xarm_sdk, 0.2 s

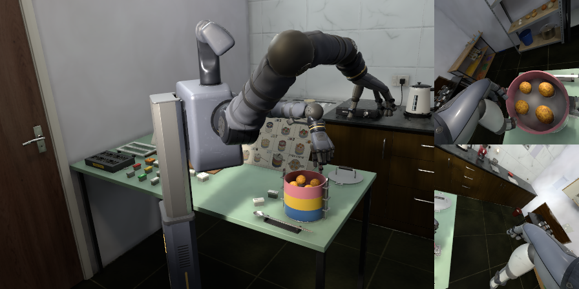R 463 -270 464, 0 0 -100, 100 0 0, 96, tips 15 -12 123, 21 106 124, 4 106 125, -13 107 122, -28 104 102. L 452 -19 192, 0 0 -100, 19 98 0, 28, tips 15 -17 125, 15 -76 126, 7 -43 74, -10 -41 65, -22 -39 59. Base. Camera -227 -1161 764, 22 92 -33, 96 -26 -7
right.set_servo_cartesian([462.9, -270.3, 464.1, -180.0, 0.0, 90.0])
right.set_gripper_position(850)
right.move_thumb(15.0, -12.1, 123.1)
right.move_index(21.1, 105.7, 124.2)
right.move_middle(4.0, 106.3, 125.3)
right.move_ring(-12.5, 106.7, 121.6)
right.move_little(-28.1, 104.4, 102.2)
left.set_servo_cartesian([451.7, -18.6, 191.8, -179.8, 0.1, 168.8])
left.set_gripper_position(248)
left.move_thumb(15.2, -16.8, 124.6)
left.move_index(15.0, -76.4, 125.7)
left.move_middle(6.7, -43.2, 73.7)
left.move_ring(-9.8, -40.9, 64.9)
left.move_little(-21.6, -39.0, 59.0)
base.move(0.0, 0.0, 0.0)

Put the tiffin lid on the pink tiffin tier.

right.set_servo_cartesian([463.0, -269.8, 464.1, -180.0, 0.0, 90.0])
right.move_thumb(14.9, -12.0, 123.1)
left.set_servo_cartesian([469.5, -4.2, 187.6, -179.8, 0.1, 177.8])
left.set_gripper_position(250)
left.move_thumb(15.3, -16.9, 124.6)
left.move_index(15.0, -76.0, 125.7)
left.move_middle(6.7, -43.2, 73.8)
left.move_ring(-10.1, -39.9, 65.6)
left.move_little(-21.4, -39.2, 59.3)
base.move(-0.2, 0.0, 0.0)
